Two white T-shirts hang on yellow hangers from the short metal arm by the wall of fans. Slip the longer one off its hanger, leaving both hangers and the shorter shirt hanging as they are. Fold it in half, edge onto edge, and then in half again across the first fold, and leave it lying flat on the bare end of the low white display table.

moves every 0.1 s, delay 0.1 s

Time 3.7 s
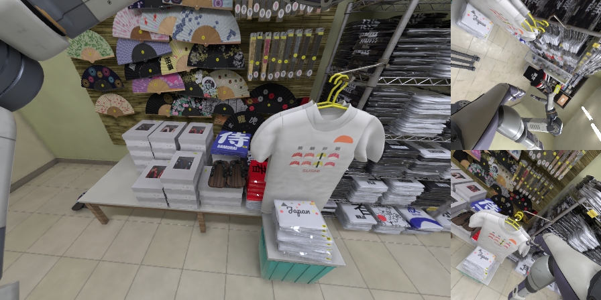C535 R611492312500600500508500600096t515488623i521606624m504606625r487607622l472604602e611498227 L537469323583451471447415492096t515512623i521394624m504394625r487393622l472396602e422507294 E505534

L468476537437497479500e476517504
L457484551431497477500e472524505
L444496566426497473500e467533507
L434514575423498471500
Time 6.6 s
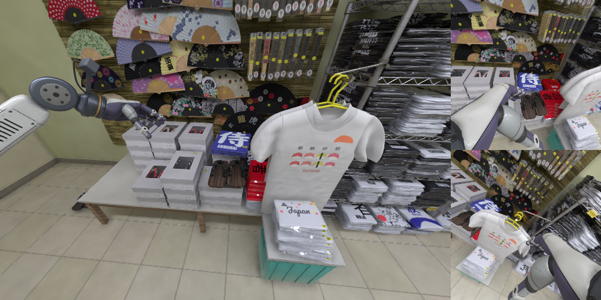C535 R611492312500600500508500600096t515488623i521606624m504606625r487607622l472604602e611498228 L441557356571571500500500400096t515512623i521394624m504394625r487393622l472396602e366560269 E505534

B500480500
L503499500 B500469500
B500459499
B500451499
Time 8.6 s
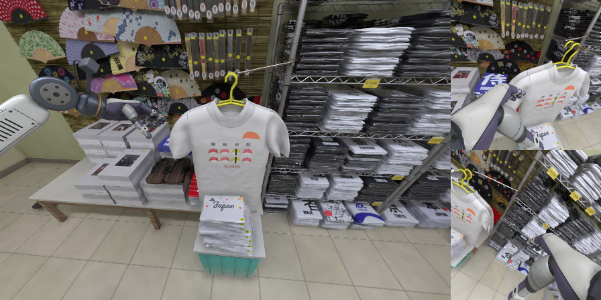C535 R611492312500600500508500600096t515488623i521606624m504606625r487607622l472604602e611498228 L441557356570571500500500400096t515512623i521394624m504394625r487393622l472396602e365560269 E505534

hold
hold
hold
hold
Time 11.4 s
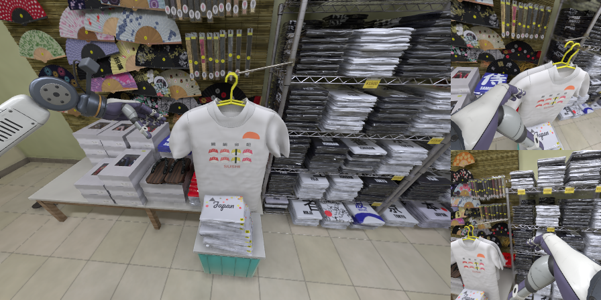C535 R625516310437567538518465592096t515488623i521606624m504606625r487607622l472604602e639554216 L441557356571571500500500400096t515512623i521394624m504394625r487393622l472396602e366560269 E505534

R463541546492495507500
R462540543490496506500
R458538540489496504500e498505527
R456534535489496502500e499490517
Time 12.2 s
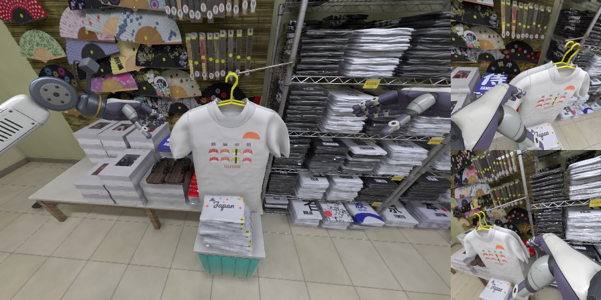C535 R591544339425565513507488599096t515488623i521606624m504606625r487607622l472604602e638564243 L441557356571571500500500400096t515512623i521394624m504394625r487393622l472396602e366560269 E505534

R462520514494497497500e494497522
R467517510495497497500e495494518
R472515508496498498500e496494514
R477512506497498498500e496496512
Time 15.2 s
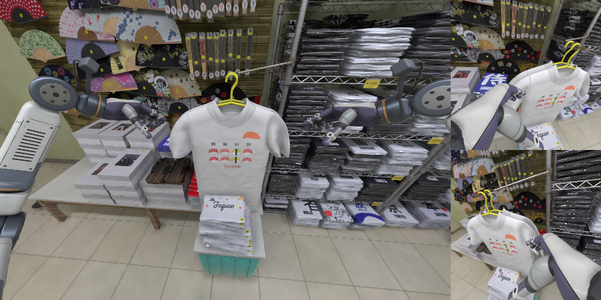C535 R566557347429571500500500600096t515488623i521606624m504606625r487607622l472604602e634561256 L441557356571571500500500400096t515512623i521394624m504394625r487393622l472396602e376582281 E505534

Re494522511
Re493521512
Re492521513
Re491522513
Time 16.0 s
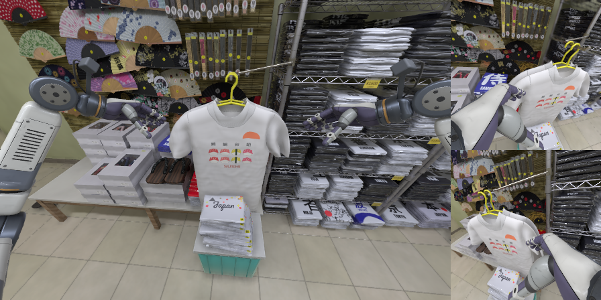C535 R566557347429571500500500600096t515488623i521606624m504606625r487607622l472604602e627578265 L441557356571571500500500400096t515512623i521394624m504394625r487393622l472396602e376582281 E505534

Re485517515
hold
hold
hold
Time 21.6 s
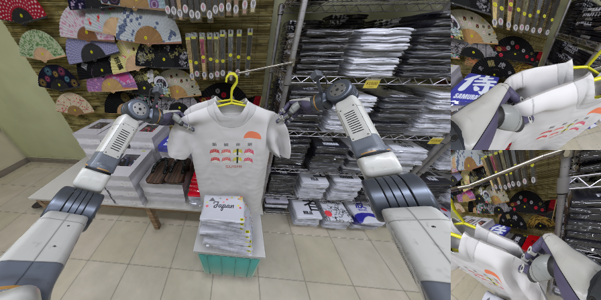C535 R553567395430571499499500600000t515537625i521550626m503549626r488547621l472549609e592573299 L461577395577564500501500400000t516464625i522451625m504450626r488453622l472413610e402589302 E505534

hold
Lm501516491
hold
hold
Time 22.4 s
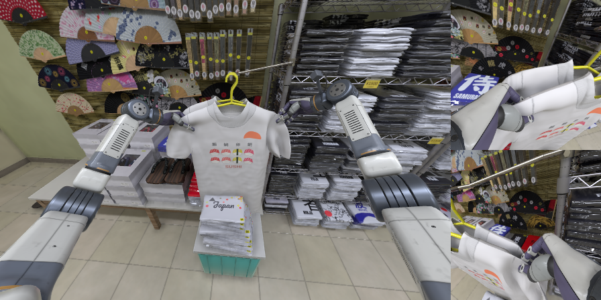C535 R553567395430571499499500600000t515537625i521550626m503549626r488547621l472549609e592573299 L461577395577564500501500400000t516463625i522451625m504450626r488453622l472415611e402589302 E505534

hold
hold
hold
hold
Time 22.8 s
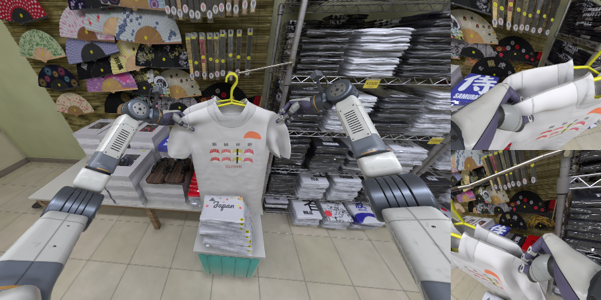C535 R553567395430571499499500600000t515537625i521550626m503549626r488547621l472549609e592573299 L461577395577564500501500400000t516463625i522451625m504450626r488453622l472415611e402589302 E505534

hold
hold
hold
R502496500501500500500 L501499501501500498500
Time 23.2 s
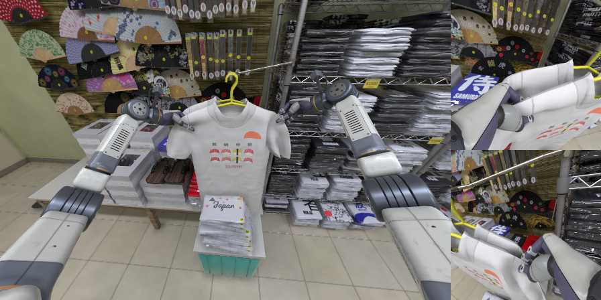C535 R553567395430571499499500600000t515537625i521550626m503549626r488547621l472549609e592573299 L461577395577564500501500400000t516463625i522451625m504450626r488453622l472415610e402589302 E505534

R505491499503501501500 L502498501503500495500
R511486499504501501500 L503497500504500492500
R517484498505500501500 L505496500505500489500
R523488498504500501500 L509496500504501486500
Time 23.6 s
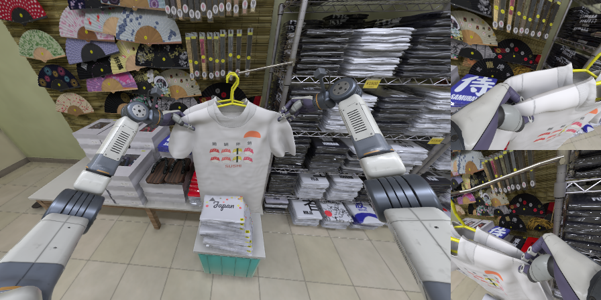C535 R555564395429571502500497600000t515537625i521550626m503549626r488547621l472549609e593573299 L462576395580560502501503400000t516463625i522451625m504450626r488453622l472415610e403591301 E505534

R528498499503500501500 L512497500503501484500
R529510500501500503500 L513498501501501484500
R529519500500500505500 L514498501500501484500
R527527500500500507500 L514498500500501485500
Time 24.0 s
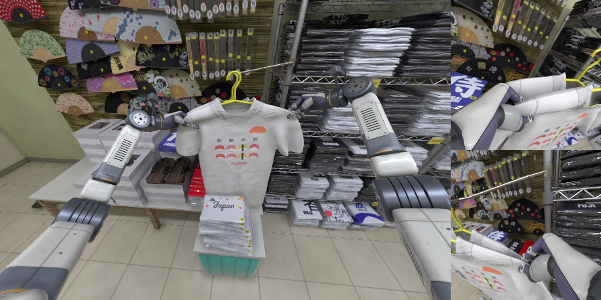C535 R565562395428569504499493600000t515537625i522550626m503549626r488547621l472549609e597572297 L466575395590542504501507400000t516463625i522451625m504451626r488453622l472415610e406598299 E505534

R525531500500500509500 L515499499500500487500
R524535500500500510500 L513499500500500490500
R524536500500500510500 L512499500500501493500
R524537500500500510500 L510498500500501495500
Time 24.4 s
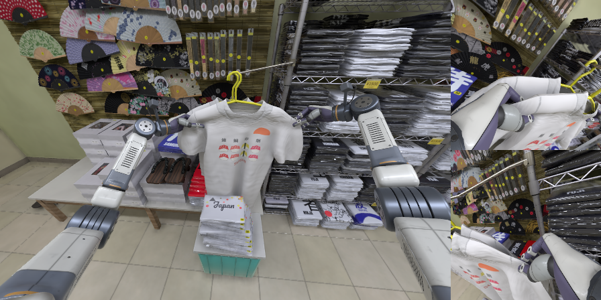C535 R573572395420560504499492600000t516537625i522550626m503549626r488547621l472549609e599578295 L472574396597526503501507400000t516463625i522450626m504451626r488453622l472415610e411604298 E505534

R523537500499500509500 L510498500
R521535500499500508500 L509498500501500498500
R519532500499500506500i496471484 L508499500
R517530500499500504500t503547471 L507500501500500499500
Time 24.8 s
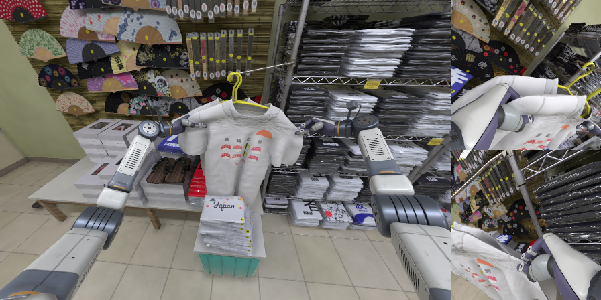C535 R579583396413549503499492600000t519538625i522551626m504549626r488547621l472549609e599583294 L475574396598521502501507400000t516463625i522449626m504451625r488453622l472415610e413605299 E505534

R516529501499501503500 L507500501
R515525501499501502500t495544472m501491494 L507500502
R515522501498501501500m500499499 L506500502
hold
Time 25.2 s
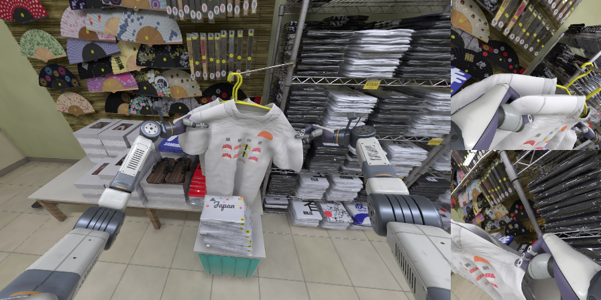C535 R581590396410544503499491600000t528543623i522553627m505534618r488547621l472549609e598583295 L476573396598520502501507400000t516463625i522449626m504452625r488453622l472415610e414605299 E505534

R512514500
hold
hold
hold
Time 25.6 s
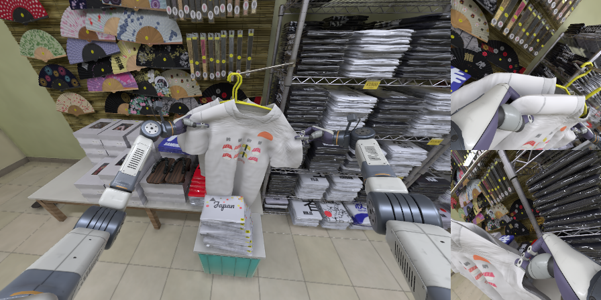C535 R581591396410543502498491600000t529543623i522554627m505535618r488547621l472549609e597582296 L477573396598521502501507400000t516463625i522449626m504452625r488453622l472415610e414605300 E505534

hold
L504501502
L505501502
L506502503
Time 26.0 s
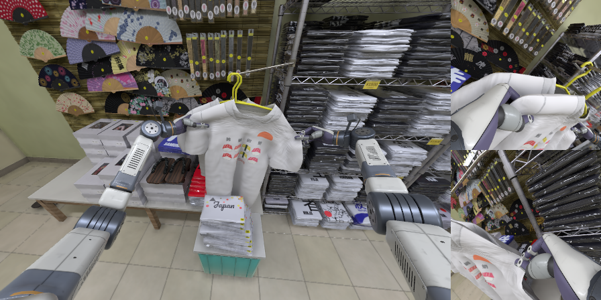C535 R581591396410543502498491600000t529543623i522554627m505535618r488547621l472549609e597582296 L477573396598521502501507400000t516463625i522449626m504452625r488453622l472414610e414605300 E505534

hold
hold
hold
hold
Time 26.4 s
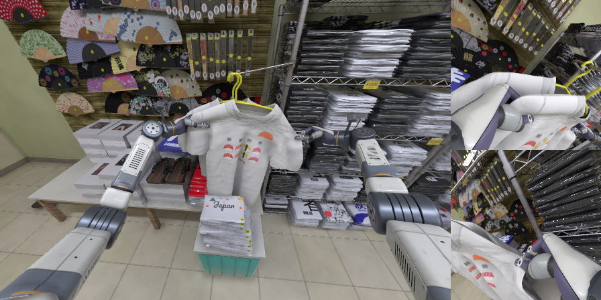C535 R581591396410543502498491600000t529543623i522554627m505535618r488547621l472549609e597582296 L478574396598521502501507400000t516463625i522449626m504452625r488453622l472414610e415605300 E505534

hold
hold
hold
hold
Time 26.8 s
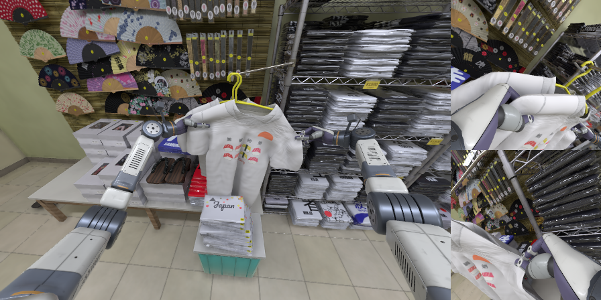C535 R581591396410543502498491600000t529543623i522554627m505535618r488547621l472549609e597582296 L478574396598521502501507400000t516463625i522449626m504452625r488453622l472414610e415605300 E505534

hold
hold
hold
hold
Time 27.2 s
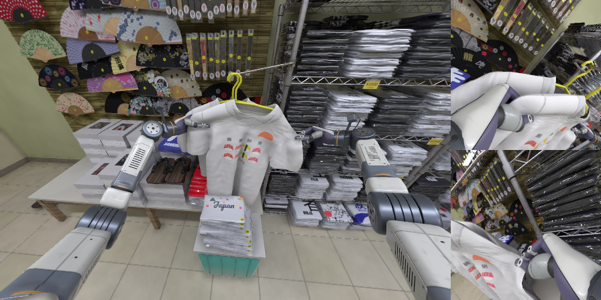C535 R581591396410543502498491600000t528543623i522554627m505535618r488547621l472549609e597582296 L478574396598521502501507400000t516463625i522449626m504452625r488453622l472414610e415605300 E505534

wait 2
R507513500 L503502502
R505516500 L504503502
R501521501 L505505502
R497525501 L506507502
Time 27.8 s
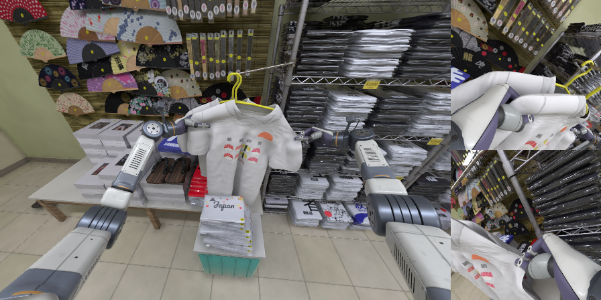C535 R580592396410543502499491600000t529544623i522554627m505535618r488547621l472549609e597584295 L478574396598521502501507400000t516463625i522449626m504452625r488453622l472414610e415605300 E505534

R494530501 L508509502
R492532501t494540473 L509509502
R492532501 L509508501
R491533501e498516494 L510507501
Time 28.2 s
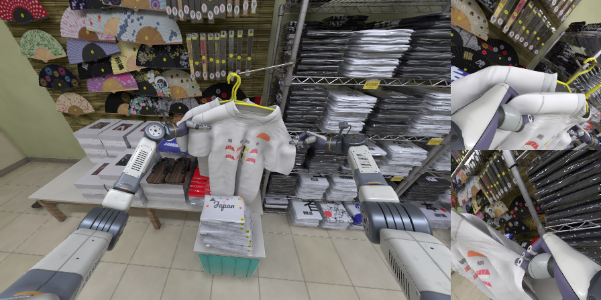C535 R576598396410543503499491600000t529544623i522554627m505535618r488547621l472549609e595590294 L479576397598520502501507400000t516463625i522449626m504452625r488453622l472414610e416606300 E505534

R491534501 L510507502
R490535501t493539474 L511508502
R489536502
R488537502t492538475
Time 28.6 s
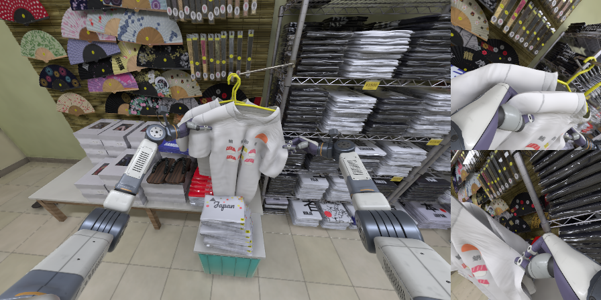C535 R569605396410543503499490600000t531546622i522555627m505535618r488547621l472549609e594596293 L480577397598520503502508400000t517463625i522449626m504451626r488453622l472414610e417607300 E505534

R486531502
R484530501
R482529501
R481525501 L504503502
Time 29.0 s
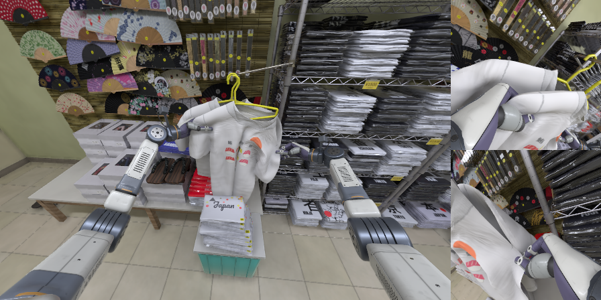C535 R562613396410543503499491600000t531547622i522556627m505535618r488547621l472549609e590601291 L481578397598520503501507400000t517463625i522449626m504452625r488453622l472414610e416608299 E505534

R481524500
R482523501 L504503502
R487516502
R490510500
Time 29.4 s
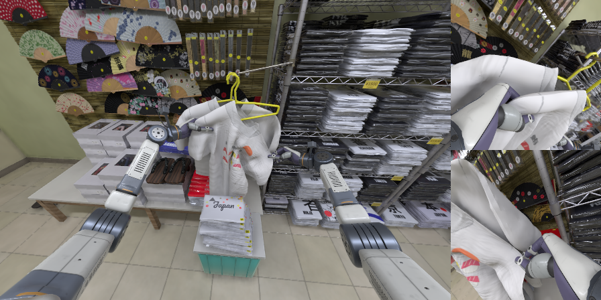C535 R553620396410543503499492600000t531547622i521555627m505535618r488547621l472549609e586606289 L481578396598520502501507400000t517463625i522449626m504452625r488453622l472414610e416607299 E505534

R495507499
hold
hold
hold
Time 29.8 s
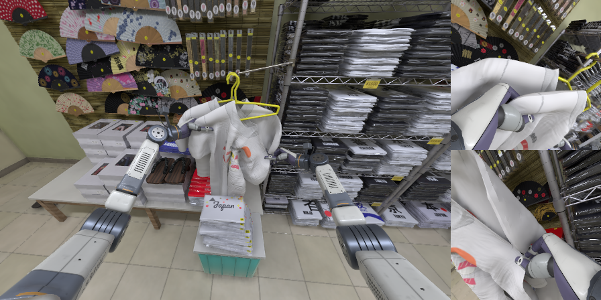C535 R551621396410543503499492600000t531547622i521555627m505535618r488547621l472549609e585607289 L481578396598520502501507400000t517463625i522449626m504452625r488453622l472414610e416607299 E505534

hold
hold
hold
hold
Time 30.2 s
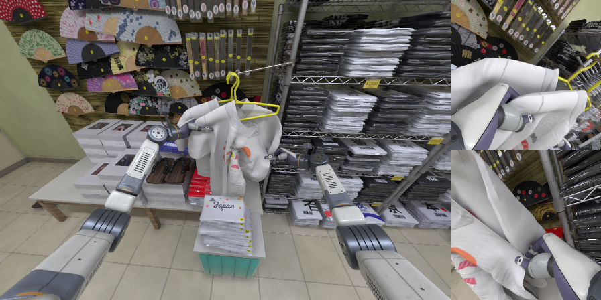C535 R551621396410543503499492600000t531547622i521555627m505535618r488547621l472549609e585607289 L481578396598520502501507400000t517463625i522449626m504452625r488453622l472414610e416607299 E505534

L500499500
hold
hold
hold
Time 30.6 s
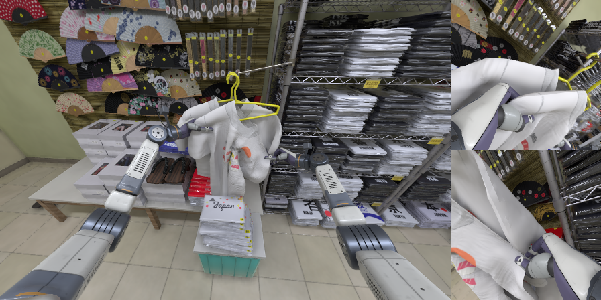C535 R551621396410543503499492600000t531547622i521555627m505535618r488547621l472549609e585607289 L481578396598520502501507400000t517463625i522449626m504452625r488453622l472414610e416607299 E505534

L501500500501500500500
hold
hold
hold
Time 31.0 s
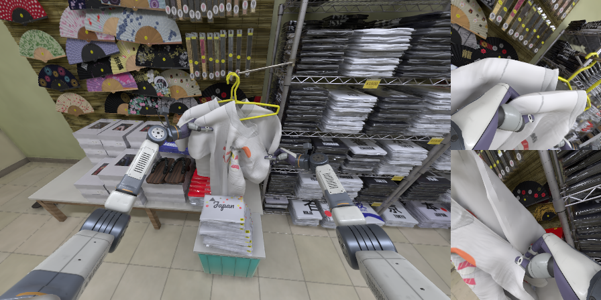C535 R551621396410543503499492600000t531547622i521555627m505535618r488547621l472549609e585607289 L481578396598520502501507400000t517463625i522449626m504452625r488453622l472414610e416608299 E505534

hold
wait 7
R499502496 L498499501501500501500
R495497491500501498500 L496499501501500503500
R491491484501501496500 L492498500502499505500
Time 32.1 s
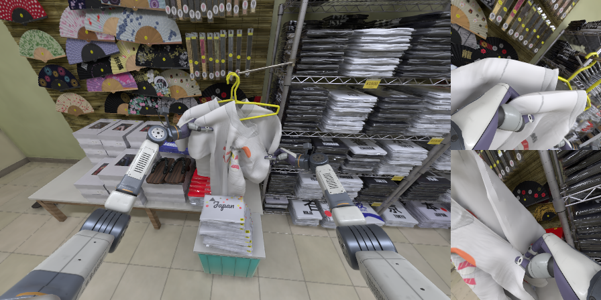C535 R550621395410543503499492600000t531547622i521555627m505535618r488547621l472549609e585607289 L481578396598521502501508400000t517463625i522449626m504452625r488453622l472414610e416607299 E505534

R487486479502501495500 L488499499502499507500
R482484478503501495500 L480500500504499509500e483491498
R478484481504500495500 L472501501505499510500
R475484486505500496500 L465502500506498511500
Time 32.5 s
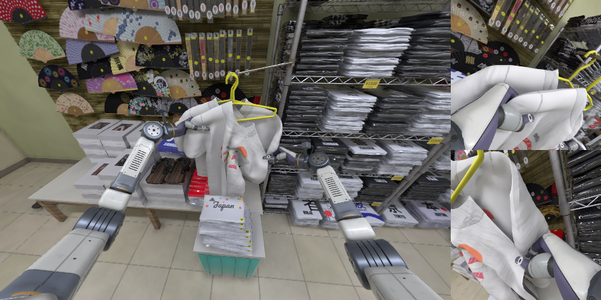C535 R544615387413549506500488599000t530547622i521555627m505535618r488547621l472549609e590615280 L474578396595531505501512401000t517463625i522449626m504452625r488453622l472414610e409604298 E505534

R475486490506500496500e504505494 L461504499506498511500
R474487493506501496500 L456506500506498511500
R474488495506501496500 L454506501505498511500
R472489495506501497500 L455503500506498510500
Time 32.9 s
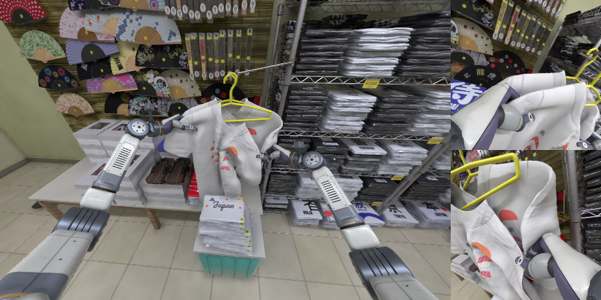C535 R535609383416554511500480598000t530547622i521555627m505535618r488547621l472549609e591616278 L458579396589545510501520402000t519462625i522449626m504452625r488453622l472414610e401601295 E505534

R472490496507500497500 L457501498507498509500
R471491497507501497500 L458500497507498508500
R470492499507501496500 L457498498507498507500
R468494499507501497500 L458498498506498506500
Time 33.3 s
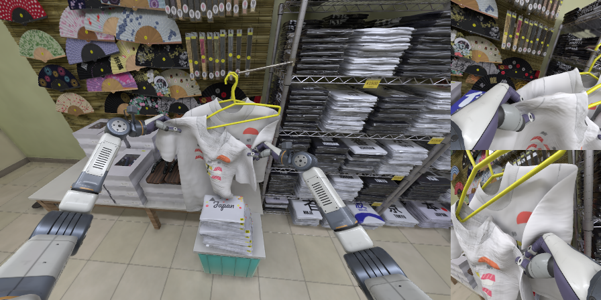C535 R525605382419556517500472596000t530547622i521555627m505535618r488547621l472549609e588617278 L443579396583553517501528404000t519462625i522450626m504452625r488453622l472414610e396600292 E505534

R469494499507501497500 L457499497506497506500
R471494499506501497500 L461499497506498506500
R475494499506501497500 L464499498506498506500
R480495499504501498500 L473499499505499504500
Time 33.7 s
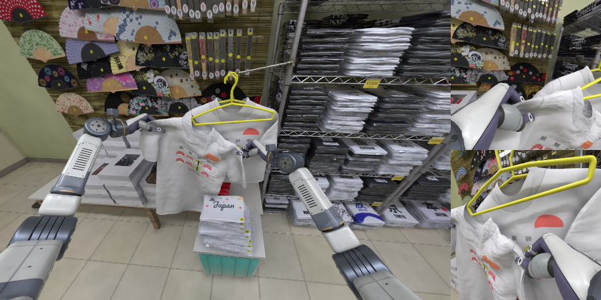C535 R513603382422558523500463593000t530547622i521555627m505535618r488547621l472549609e582619280 L426579395577559524501536407000t519462625i522450626m504452625r488453622l472414610e390598288 E505534

R486498500503500499500 L482500498503499503500
R493499500 L490499499
hold
hold
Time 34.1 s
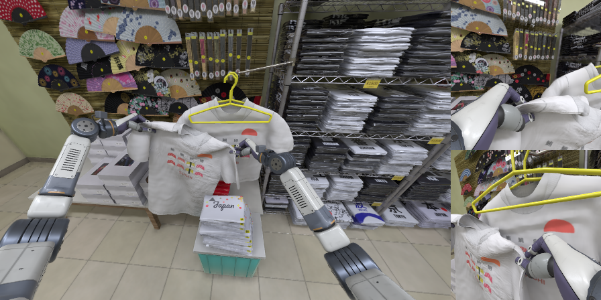C535 R507602382423558526500459591000t530547622i521555627m505535618r488547621l472549609e579620281 L417579394574561528501541409000t519462625i522450626m504452625r488453622l472414610e388597286 E505534

hold
hold
hold
hold
